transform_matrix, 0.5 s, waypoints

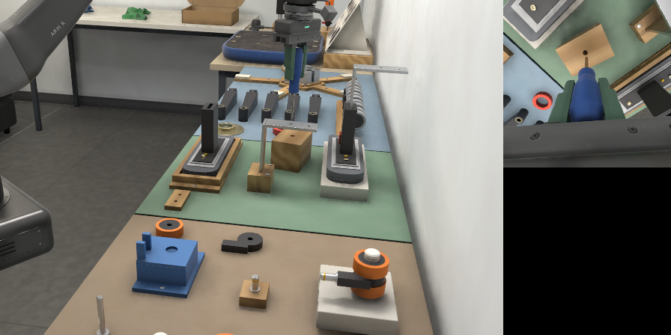R 747 -185 980, -1 0 -100, -100 0 1, 27. Base. Camera -200 -957 1267, 67 63 -40, 70 -72 3
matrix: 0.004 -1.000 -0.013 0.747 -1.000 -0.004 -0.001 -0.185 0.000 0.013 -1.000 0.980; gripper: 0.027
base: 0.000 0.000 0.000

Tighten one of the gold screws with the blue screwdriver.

matrix: 0.804 -0.595 -0.006 0.720 -0.595 -0.804 -0.010 -0.146 0.001 0.012 -1.000 0.983; gripper: 0.000
